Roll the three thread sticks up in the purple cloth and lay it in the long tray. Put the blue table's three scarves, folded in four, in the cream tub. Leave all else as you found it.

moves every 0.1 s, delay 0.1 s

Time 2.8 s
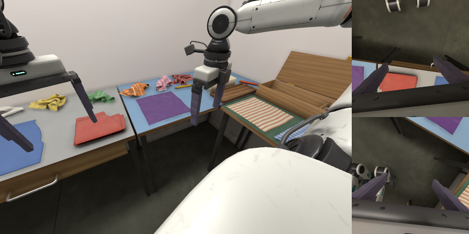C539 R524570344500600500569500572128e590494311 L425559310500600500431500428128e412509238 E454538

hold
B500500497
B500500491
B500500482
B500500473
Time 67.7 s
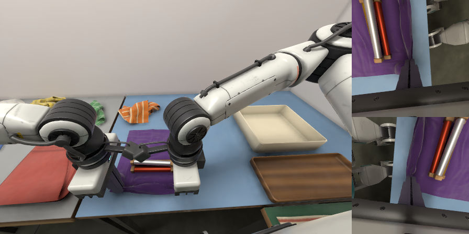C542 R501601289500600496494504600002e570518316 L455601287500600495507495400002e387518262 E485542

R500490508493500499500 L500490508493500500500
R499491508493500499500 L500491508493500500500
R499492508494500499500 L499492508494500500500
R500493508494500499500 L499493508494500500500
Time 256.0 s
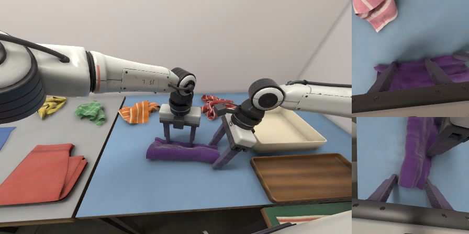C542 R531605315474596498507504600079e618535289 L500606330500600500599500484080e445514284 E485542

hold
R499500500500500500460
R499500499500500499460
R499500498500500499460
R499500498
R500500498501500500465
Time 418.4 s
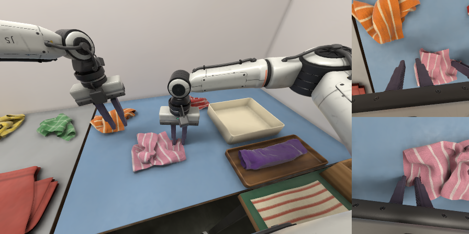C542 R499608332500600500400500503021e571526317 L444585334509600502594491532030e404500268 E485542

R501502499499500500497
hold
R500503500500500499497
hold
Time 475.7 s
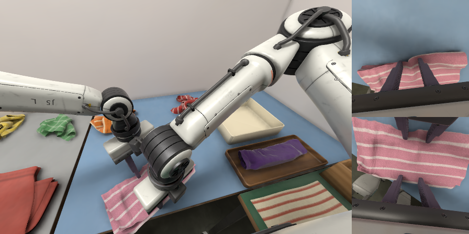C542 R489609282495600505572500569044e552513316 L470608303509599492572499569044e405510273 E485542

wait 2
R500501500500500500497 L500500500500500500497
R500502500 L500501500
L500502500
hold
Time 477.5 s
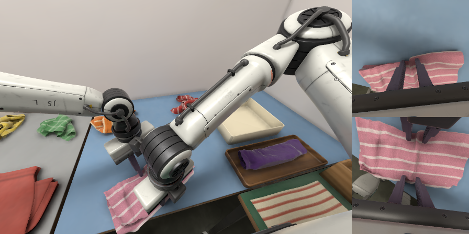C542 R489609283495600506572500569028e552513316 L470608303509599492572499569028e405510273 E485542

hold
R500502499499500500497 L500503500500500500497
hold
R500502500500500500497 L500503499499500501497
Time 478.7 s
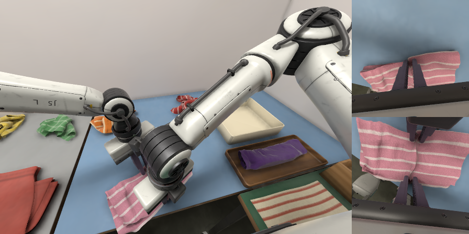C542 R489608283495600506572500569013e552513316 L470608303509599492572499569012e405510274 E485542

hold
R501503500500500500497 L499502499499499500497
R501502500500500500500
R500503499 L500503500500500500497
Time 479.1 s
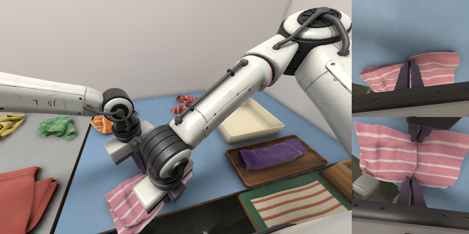C542 R489609283495600506572500569006e552513316 L470608303509599492572499569005e405510274 E485542

R500503499499500500497
R500502499
hold
hold
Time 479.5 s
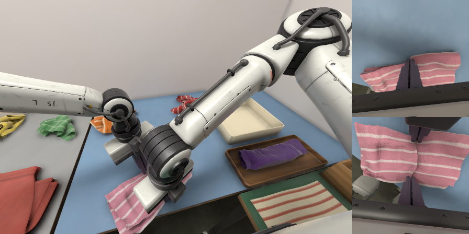C542 R489608283495600505572500569002e552513316 L470608303509599492572499569002e405510274 E485542

R501503499 L499503501500500500508
R501503499500500500508
hold
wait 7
R501499499499500500490 L499499501499500501490
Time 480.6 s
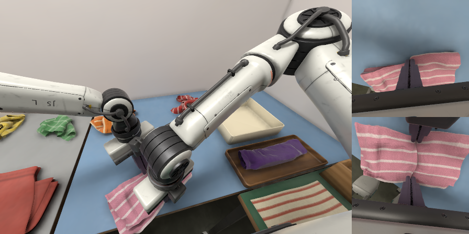C542 R489609283495600506572500569002e552513316 L470608303509599492572499569002e405510274 E485542

R501495499 L499495501
R500489500500500500500 L500489502
R500484500501500501500 L499484502
R500483501 L500483501499500499500
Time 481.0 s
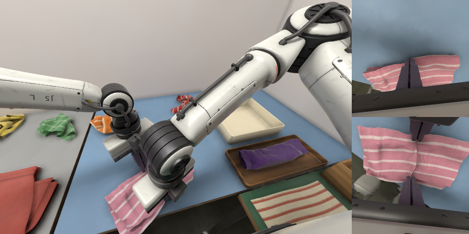C542 R490604282494600506572501569002e554511315 L470604303508599491572500569002e405508273 E485542

R500484501 L500484501
R499487501501500500500 L499488501
R500491501 L500491500499500500500
R500496500
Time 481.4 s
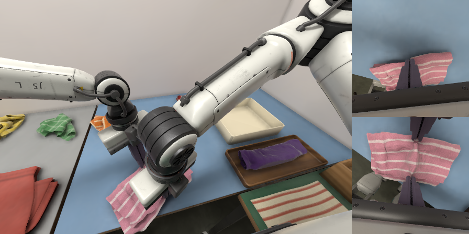C542 R489598283494600507572500569002e556508314 L469598303509599490572500569002e404506271 E485542

hold
hold
hold
R500495501 L500494501500499500500
R500488502500499501500 L499488502
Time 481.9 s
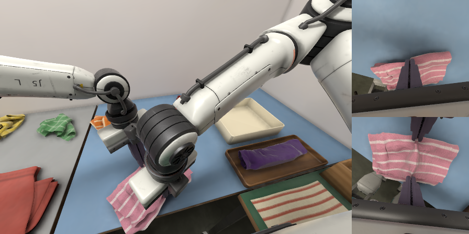C542 R489598283494600507572500569002e556507313 L469598303509599489572501569002e404506271 E485542

R500480504 L499480503500499500500
R501474505500499500500 L500474505500499500500
R501469506500498500500 L499469505500498500500
R501465507500498500500e512487492 L499465506500498500500
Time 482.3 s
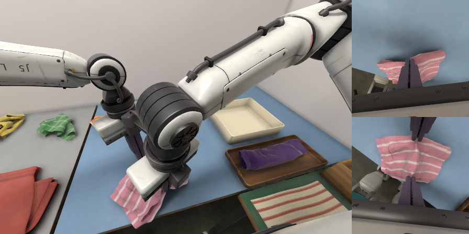C542 R490588285492599507571501570002e562504312 L469588305509599490571501571002e404502269 E485542

R501465508500497500500e511486491 L499465507500498500500
R501468511501496500500 L499468508501496500500
R501475517502493499500 L498475511501493499500
R502481522502491498500 L497481514501490498500
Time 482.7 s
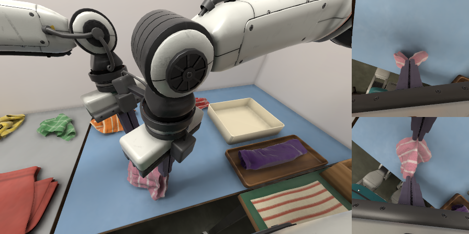C542 R490573289492599507567500574002e566499309 L469573309511599492567499575002e405497266 E485542

R503485526502489498500 L496485516502488497500
R503487527503488498500 L496486516503488497500
R502487527504488499500 L496487517502488497500
R502487527504488499500 L496487517502487498500
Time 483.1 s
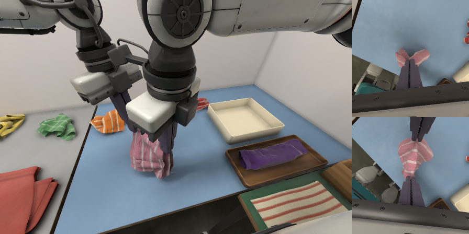C542 R491566301493599509553496585002e570501309 L467566316516599497552494585002e404496264 E485542

R503488528503488498500 L497488517503487498500
R503489528503488498500 L497488517503488498500
R501491529504488498500e502500499 L497491517503488498500
R501494529505488499500 L498495517504488498500
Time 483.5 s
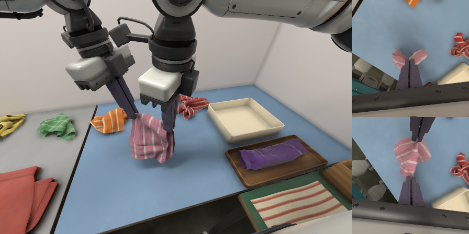C542 R492561311493599512538491592002e571503310 L465561322519598503537490592002e404494263 E485542

R500496529505487499500 L498496518505488499500
R500497530505487499500 L499497518505488499500
R499498530505488499500 L499498518505489499500e505493498
R499498530505488499500 L499497517505489499500e506493499
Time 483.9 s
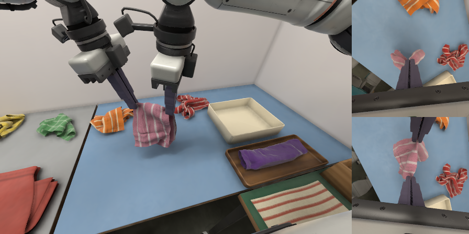C542 R492558325492598517519485597002e571504310 L465558330520597513519483597002e405493263 E485542

R499497530505488499500 L499497517505488500500
R500497530505488499500 L498498518505488500500
R499497530505487499500 L499497518505489499500
R499497530505487499500e500503501 L499497517505489499500
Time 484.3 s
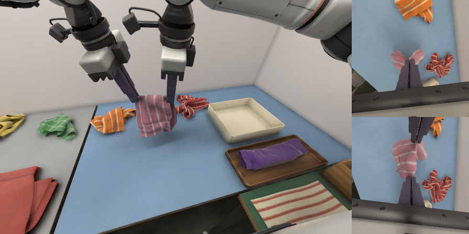C542 R492557338490597522501478598002e571506312 L464558338517596523501476597002e407491262 E485542

R499498530505488499500e499502501 L498497517505488499500
R499498531505488500500e499504502 L498497518505488499500
R497498532505488500500e498506503 L499498521505489500500
R496499534505488501500e497506503 L499499523505489502500
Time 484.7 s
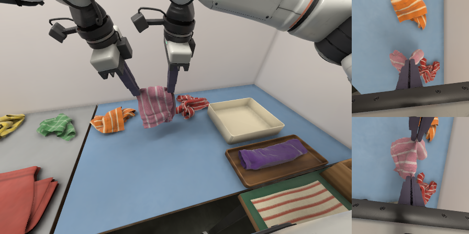C542 R491556354486595527480471593002e570509313 L463556347513593534481468593002e412489263 E485542

R494499536506488501500 L499500525505489502500
R493500537506488501500 L499500526505489502500
R491500537506488502500 L498500526505488503500
R492500537505488502500 L498500527505488503500
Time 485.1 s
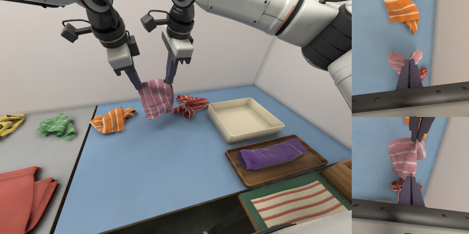C542 R488556370479593531463464586002e566512315 L463556358503591542467461586002e421489268 E485542

R493499537506488502500 L499500527505489503500
R492500538506488502500 L498500526505489502500
R492500537506488502500 L498500526506489502500
R492499536506488502500 L498500526506489503500
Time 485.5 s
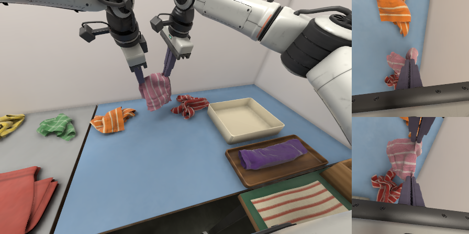C542 R485556386471590532449457574002e557517317 L462556370491587548454454576002e432493273 E485542

R493499533506489502500 L499499524505490503500
R494499529505491501500 L500499520504491502500e520519512
R495499522504494501500 L499500515503493502500e513519510
R495500515503496501500 L498500510503496501500
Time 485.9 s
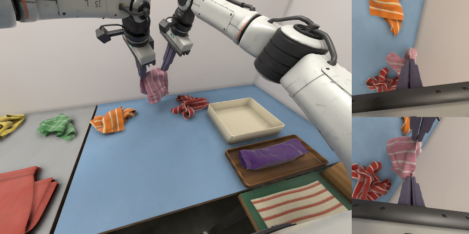C542 R482556400463587533440451563002e544518316 L461556380481584551445448565002e442501278 E485542

L500499505502498500500
hold
hold
R500499501500499500500 L500500500
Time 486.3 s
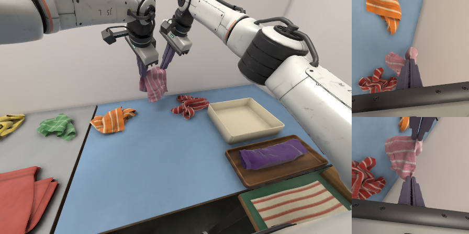C542 R481556403462586534439449560002e540519316 L461556382479583552444446563002e443502279 E485542

hold
R500500499
L500500500
hold
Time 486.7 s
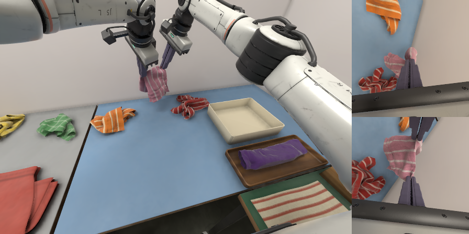C542 R481556403462586534438449560002e540518315 L461556382479583552444446563002e443502279 E485542

hold
hold
hold
hold
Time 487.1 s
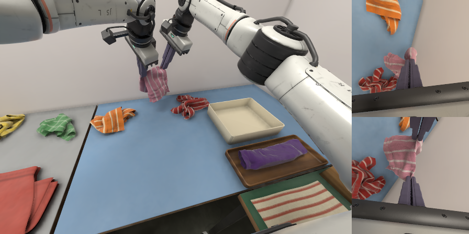C542 R481556403462586534438449560002e540518315 L461556382479583552444446563002e443502279 E485542

hold
hold
hold
hold
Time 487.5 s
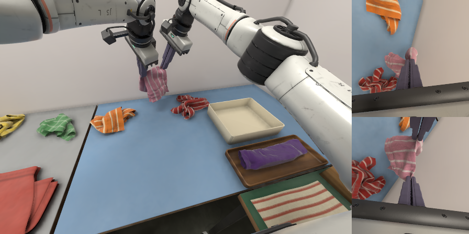C542 R481556403462586534438449560002e540518315 L461556382479583552444446563002e442502279 E485542

hold
hold
hold
hold
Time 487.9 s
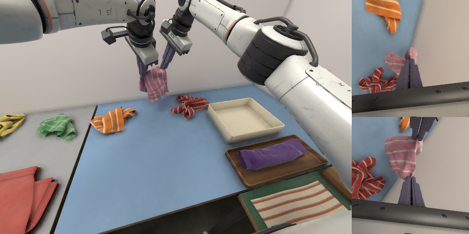C542 R481556403462586534438449560002e540518315 L461556382479583552444446563002e442502279 E485542

hold
hold
hold
hold
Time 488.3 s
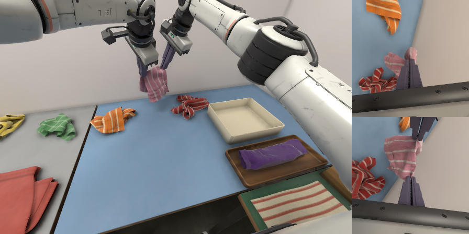C542 R481556403462586534438449560002e540518315 L461556382479583552444446563002e442502279 E485542

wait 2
B500500498
B500500489
B500500476
R502500501 L502500500 B500500462
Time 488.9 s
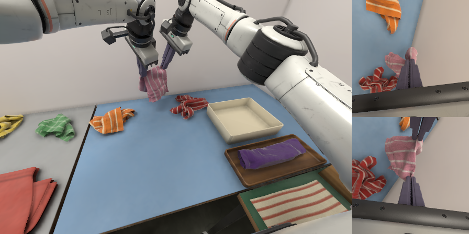C542 R481556403462586534438449560002e541518315 L461556382479583552444446563002e443502280 E485542

B500500450
R502500500 B500500441
L501500501 B500500434
B500500430
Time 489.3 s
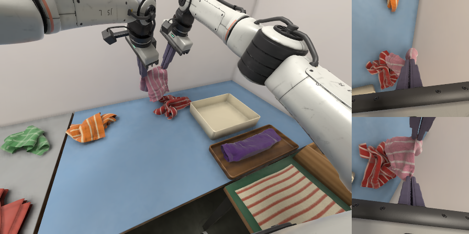C542 R482556403462586534438449560002e544519314 L461556382479583552444446563002e445503281 E485542

R500500500500501500500 B500500428
B500500430
B500500435
B500500442
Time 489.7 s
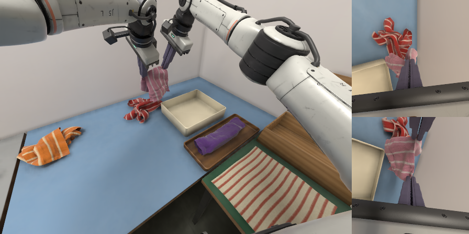C542 R482556403462586534439449560002e543519315 L462556382479583552444446563002e445503281 E485542

B500500451
R499500499 B500500463
L499499499 B500500477
R498500500500500499500 L498500499 B500500490
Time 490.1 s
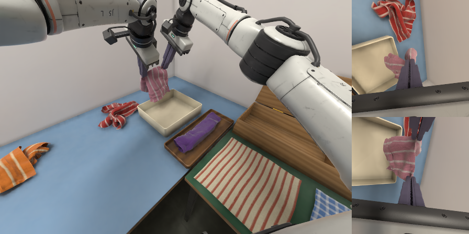C542 R482556403462586534439449560002e541519316 L462556382479583552444446563002e443503279 E485542

R497500500 L497500500
hold
R501500500500500500500
hold
